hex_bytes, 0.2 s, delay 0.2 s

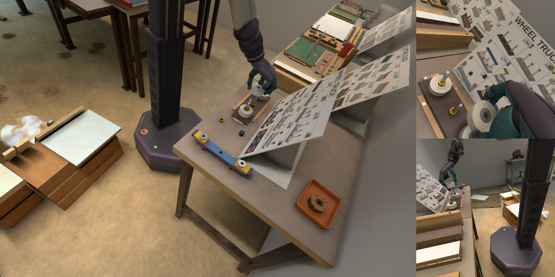R 277 464 635, 0 100 0, 98 0 -18, 49, tips 15 15 124, 24 79 125, 6 78 125, -11 42 56, -22 42 51. Base. Camera 1412, 13 78 61, 99 -17 0

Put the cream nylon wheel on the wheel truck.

838822897800800800A67800800800800800800800800800800800800800800800800800800
